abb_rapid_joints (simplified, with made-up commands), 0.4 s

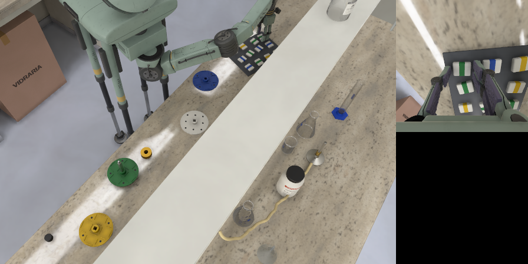R joints -49 109 -96 58 -71 96 27, 355 632 933, 0 0 -100, 98 -19 0, 48. Torso joints 597. Base. Camera 1176 -557 2219, -38 35 -86, 65 76 2
MoveAbsJ [-49.0,109.5,-96.1,57.5,-70.5,95.6,27.3], v10, fine, tool0;
g_MoveTo 47.5;
Set_torso [597.3];
Set_base [0.0,0.0,0.0];

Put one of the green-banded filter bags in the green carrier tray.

MoveAbsJ [-48.3,109.0,-96.0,58.6,-70.7,94.6,27.7], v20, fine, tool0;
g_MoveTo 33.2;
Set_base [-0.1,-0.3,0.0];
